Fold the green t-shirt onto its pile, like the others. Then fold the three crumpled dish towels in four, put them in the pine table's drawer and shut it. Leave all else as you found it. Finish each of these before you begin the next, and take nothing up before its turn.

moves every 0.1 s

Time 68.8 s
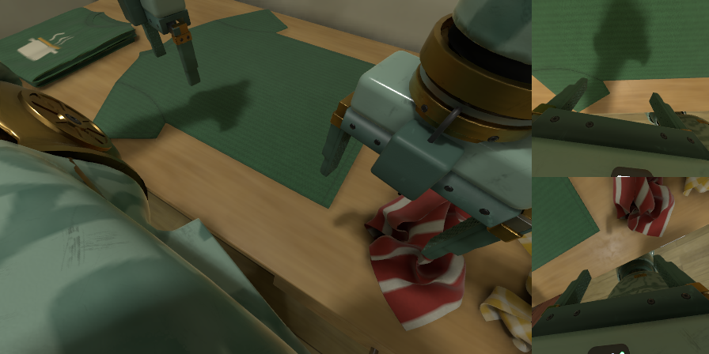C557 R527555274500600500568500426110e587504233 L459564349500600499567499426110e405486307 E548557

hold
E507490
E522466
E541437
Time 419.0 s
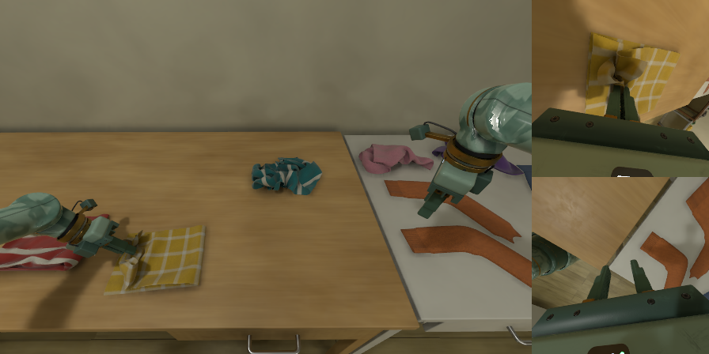C545 R583598322500600500565500576036e628549265 L412646324554584504584445505004e371563260 E500545

L499500499499500505510
L497500499499500511516
L495500500499499513500
L495500500499499513504
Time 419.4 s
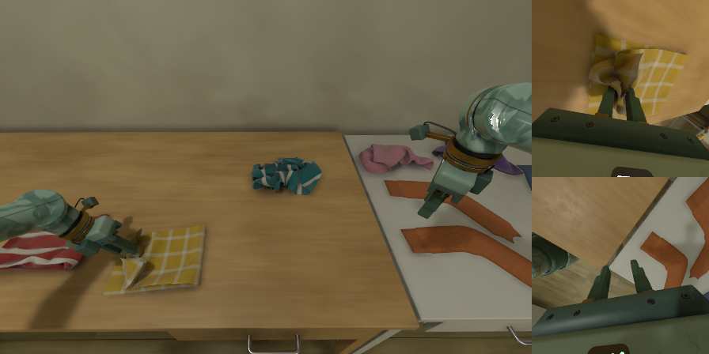C545 R583598322500600500565500576036e628549265 L411647324544590503590456506020e370561261 E500545

L494501499499500514500
L493501498499501514500
L491501498499500515500
L488502498498500517500
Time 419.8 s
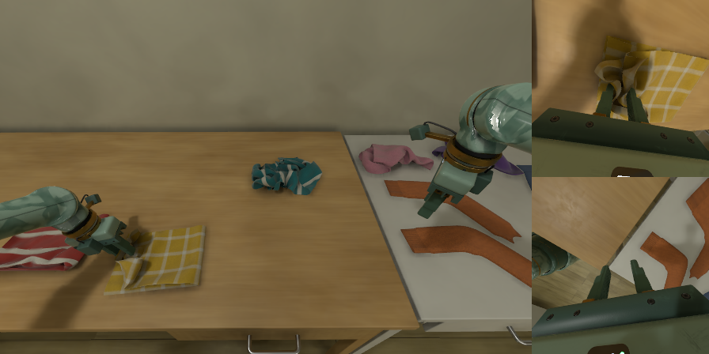C545 R583598322500600500565500576036e628549265 L408647323524597502597476506024e371559263 E500545

L484503498498500517500
L482503498499500517503
L484503498499500514500
L488501498499500509497
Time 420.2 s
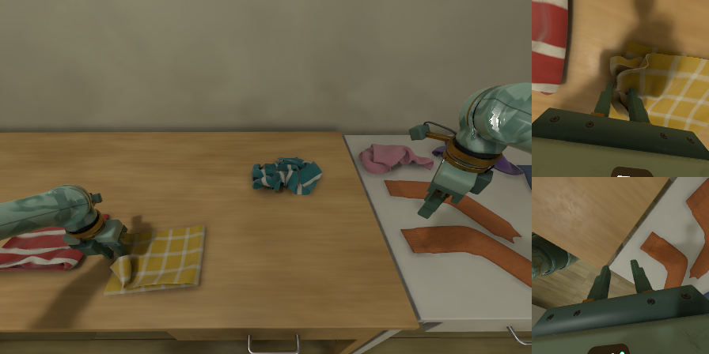C545 R583598322500600500565500576036e628549265 L401649323501600500600499507027e372559265 E500545

L493496499499500505500
L497490499500500502500
L499483499
L499476499
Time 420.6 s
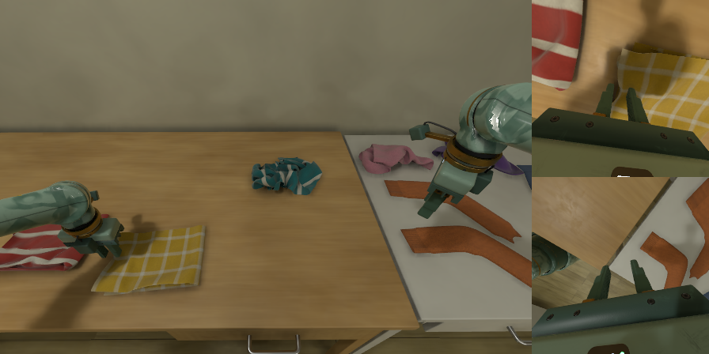C545 R583598322500600500565500576036e628549265 L399645322496600500600504507024e371557264 E500545

L500469500
L500468500
L500479500500500500503
hold
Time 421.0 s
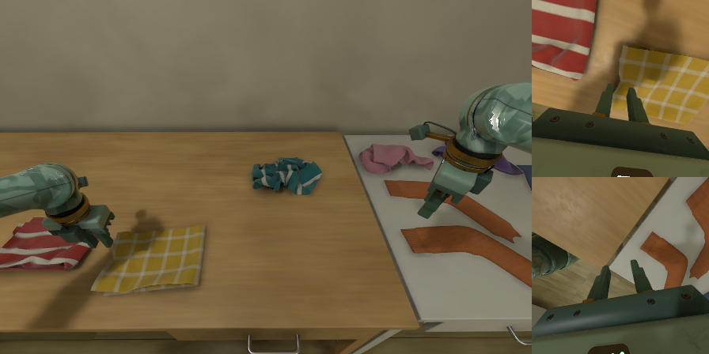C545 R583598322500600500565500576036e628549265 L399633322496600500600504507027e369552262 E500545

hold
L500500500
hold
hold
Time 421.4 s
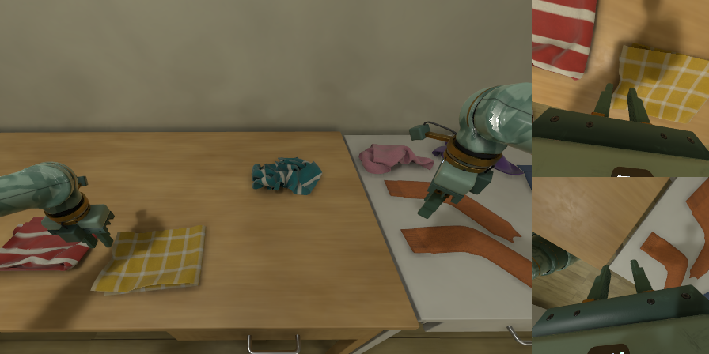C545 R583598322500600500565500576036e628549265 L399633322496600500600504507027e369552262 E500545

R484503513502504502500 L502486499500502499504
R468506526504508505500 L504473499500505498508
R461509531506509506500 L505469500500506498500
R462510531506510506503 L506471499499506498500
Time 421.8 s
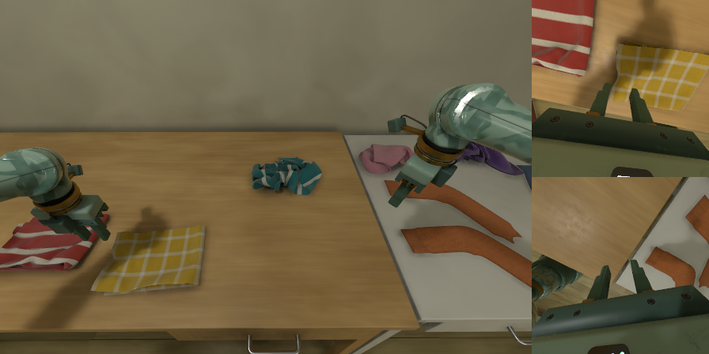C545 R571601332494600506573500569036e623552273 L401623322499600500600501500035e368550260 E500545

R463511530506510505500 L507474498499506498500
R464511530507510505500 L508476499500507499500
R464512529507509505500 L509480499500508500500
R466513528507509505500 L510482499500508500500
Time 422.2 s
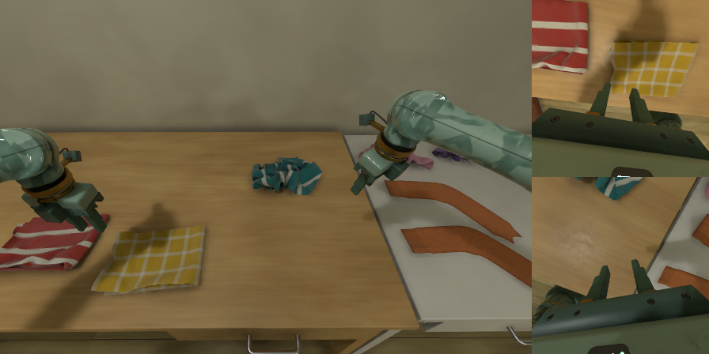C545 R556606345489598515582500558039e613557283 L404613322500600500599500489035e367547259 E500545

R467514528507509504500 L512483499499508500500e501493504
R468515527507509504500 L514483499500508500500e502492506
R469516526507509504503 L516484498500509500500
R470516525508509504500 L517485498499510500500
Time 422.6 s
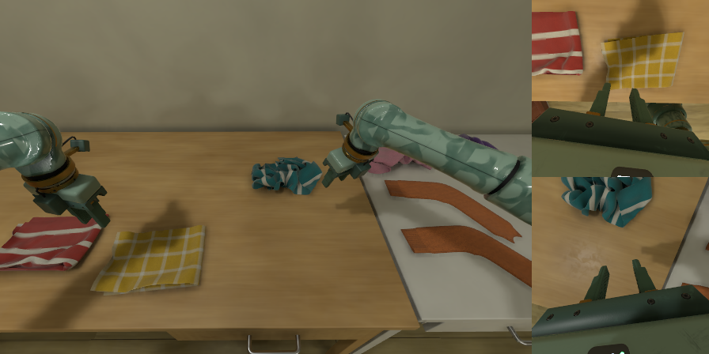C545 R542612357486596526589500546042e602562290 L410606321500600500597500476035e368544261 E500545

R470517525508509503500 L519485498500510500500
R471519525507509503500 L520486498500510499500
R473521524507509503500 L521488498500510499500
R474522523507508503500 L523490498500511500500
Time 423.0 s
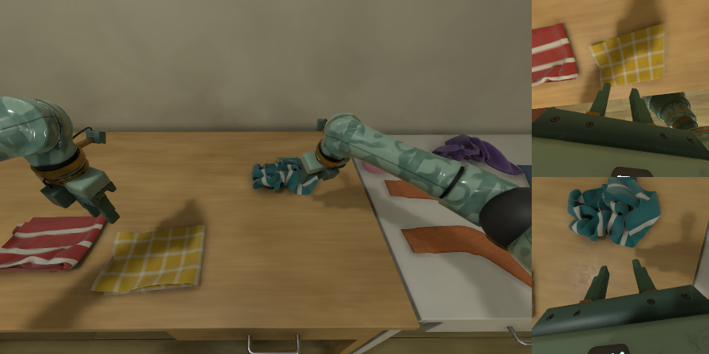C545 R530621367486592536594500535042e590568295 L419601320500600501592500462035e370542265 E500545

R474523522508508502503 L525491498500512500500
R475525521508508502500 L526492498499512500500
R475526521507508502500 L527494498499512500500
R478524519506508501500 L527496498500512500500
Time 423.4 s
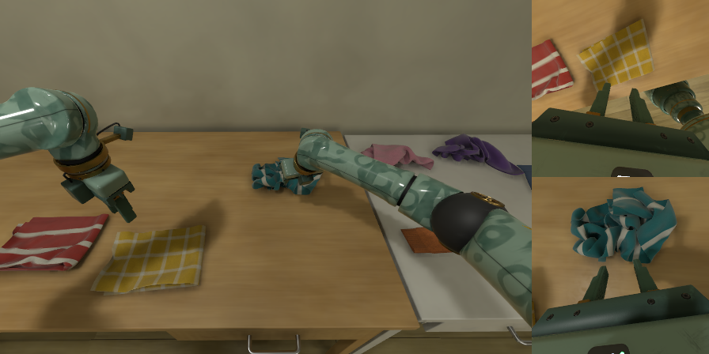C545 R520631377489588546597500523045e575574297 L430598319500600500584500446035e373541272 E500545

R486515511505505501500 L517498498
L506499499500502500500
hold
hold
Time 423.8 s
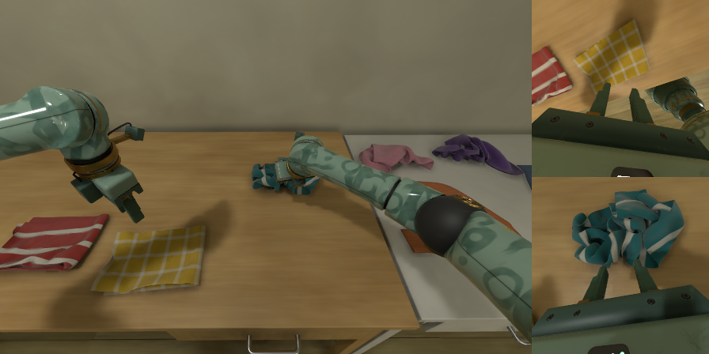C545 R517634379490587549598500520045e570576297 L433598319500600500582500442035e375541275 E500545

hold
R500500500
R500505501500501500497
R501513504501502500500
R501519506502503500500
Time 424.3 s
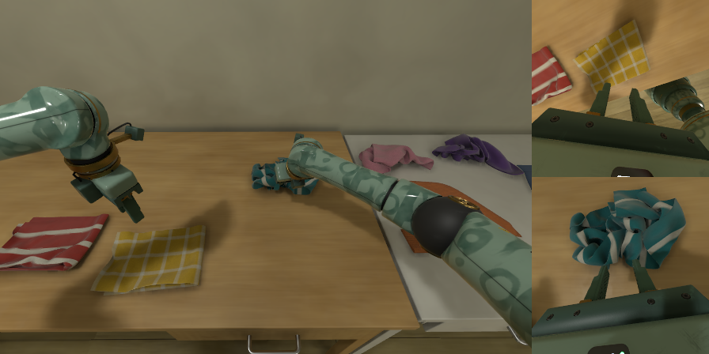C545 R518636380490586550598500519042e568576297 L433598319500600500582500443035e375541274 E500545

R501520506503502500500
R500518507503501500500
R500516507
R500515508
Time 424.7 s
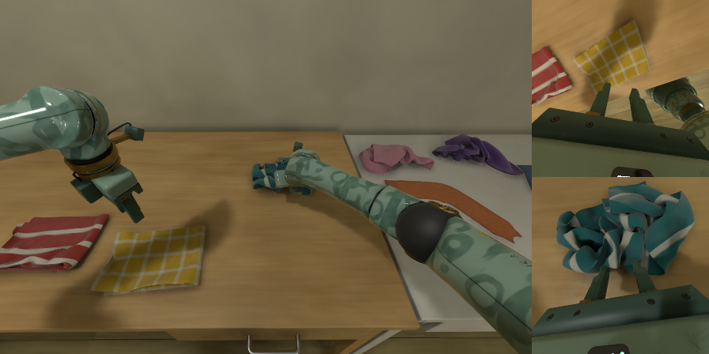C545 R518645383491585552599500517042e562579296 L433598319500600500582500443035e375541274 E500545

R499515509501500501500
R499511507502500501500
hold
R500501500
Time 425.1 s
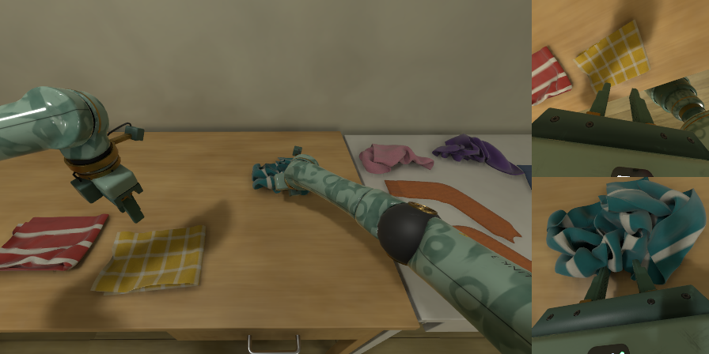C545 R518649386491584554599500517042e555579296 L433598319500600500582500443035e375541274 E500545

hold
hold
R500499500500500499490
R500499500500500500490
